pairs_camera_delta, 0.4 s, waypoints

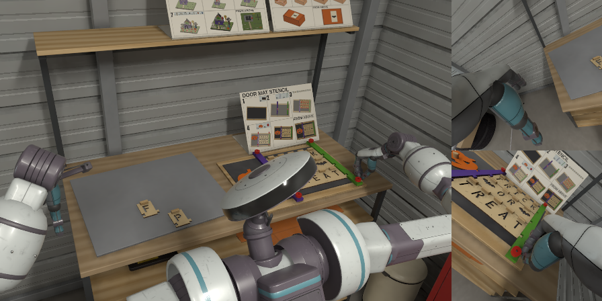R 602 110 1736, -5 85 53, -55 -47 69, 0, tips 22 52 150, 30 67 152, 6 67 152. L -470 169 1041, -6 85 52, 66 43 -62, 119, tips 21 14 152, 30 -130 154, 6 -130 154. Base. Camera 1021, 6 -85 -53

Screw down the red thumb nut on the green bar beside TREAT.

R: position x=-1 y=+1 z=+0 rotation rx=-1.0 ry=+13.6 rz=+8.3 grip=+8 thumb thumb_x=-1 thumb_y=-9 thumb_z=+3 index index_x=+0 index_y=+5 index_z=+2 middle middle_x=+0 middle_y=+5 middle_z=+3 | L: position x=+0 y=+0 z=+0 | base forward=+0 left=+0 turn_left=+0.0
